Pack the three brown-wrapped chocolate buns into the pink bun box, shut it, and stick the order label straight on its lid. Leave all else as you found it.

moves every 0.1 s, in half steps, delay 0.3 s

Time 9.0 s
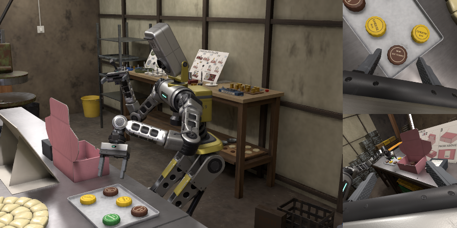C516 R419608802489506401402516512110e449673860 L440670616488582444402500521078e516645647

L498540486
L498530490
L499520493
L498514495
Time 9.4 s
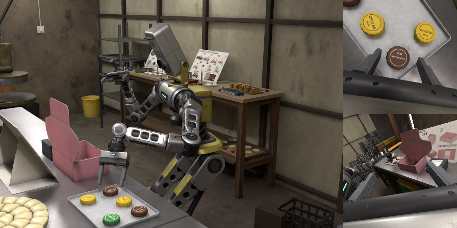C516 R419608802489506401402516512110e449673860 L440679613488582444402500521078e517647648

L499508497
hold
hold
hold
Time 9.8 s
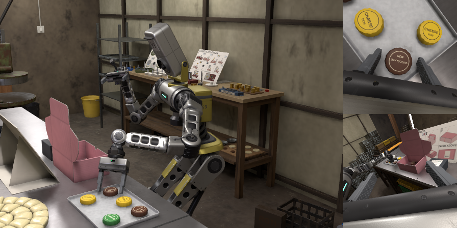C516 R419608802489506401402516512110e449673860 L439684612488582444402500521078e517649648

L500500500500500500476
hold
hold
hold
L500494500
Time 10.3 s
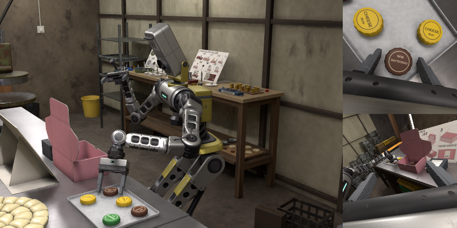C516 R419608802489506401402516512110e449673860 L439684612488582444402500521073e517649648

L499484502500500500496
L495464506500504500500
L491444513497510501500
L483430529496522503500
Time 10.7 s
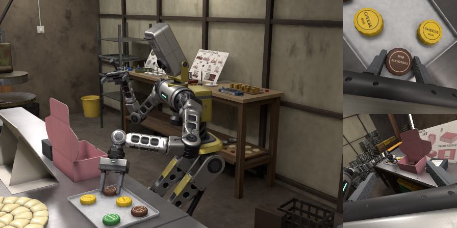C516 R419608802489506401402516512110e449673860 L439683612488582444402500521057e517649648

L469422552496536504500
L459424569494546504500
L453434575493552505500
L450448580493554505500
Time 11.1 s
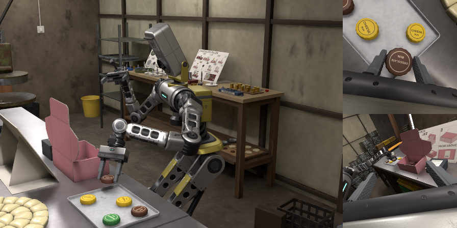C516 R419608802489506401402516512110e449673860 L436671616480581444406499533057e517645647

L451456583493554505500
L447464587496554504500
L443472590496554503500
L440482593498556499500
